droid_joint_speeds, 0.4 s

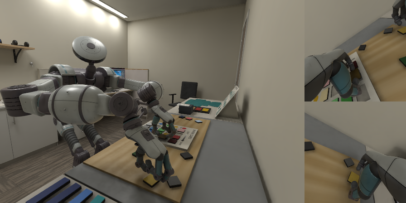R joints 118 44 -80 70 -118 62 -142, 996 -356 32, -1 0 -100, 99 -13 -1, 27, tips 25 25 134, 25 91 135, 9 54 93. L joints 118 18 -83 86 46 -84 76, 880 -73 36, 0 0 -100, -99 -13 0, 19, tips 25 -30 134, 26 -84 136, 9 -56 79. Torso joints 283. Base. Camera 1230 -721 368, -54 82 -19, 83 55 3

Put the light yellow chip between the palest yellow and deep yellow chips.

[-0.01, 0.00, 0.00, -0.01, -0.01, -0.01, 0.00, 0.77, 0.000, 0.000, 0.000, 0.000, 0.000, 0.000, 0.000, 0.000, 0.000, -0.01, 0.01, 0.00, 0.00, -0.01, 0.02, -0.02, 0.96, 0.000, 0.000, 0.000, 0.000, 0.000, 0.000, 0.000, 0.000, 0.000, 0.000, 0.000, 0.000, 0.000]
